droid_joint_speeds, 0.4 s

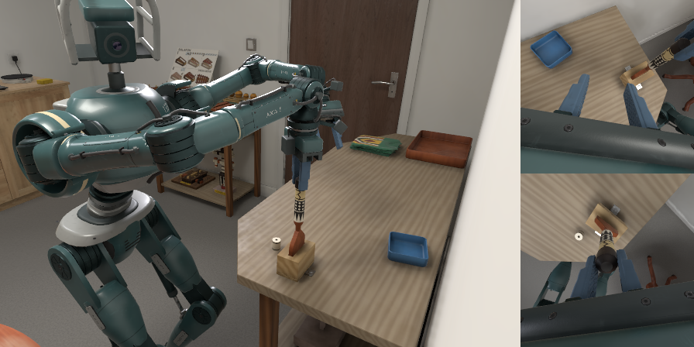R joints 101 -3 -84 60 97 -101 -159, 495 67 251, 0 0 -100, 69 -72 0, 27. L joints 132 64 -122 105 -63 53 -14, 513 243 289, 44 -47 -77, -73 -68 0, 49. Torso joints 343. Base. Camera 738 -661 608, -39 83 -40, 90 43 1

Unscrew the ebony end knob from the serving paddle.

[-0.01, 0.00, 0.02, 0.01, -0.02, 0.00, 1.34, 0.62, 0.00, 0.00, 0.00, 0.00, 0.00, 0.00, 0.00, 0.56, 0.000, 0.000, 0.000, 0.000]
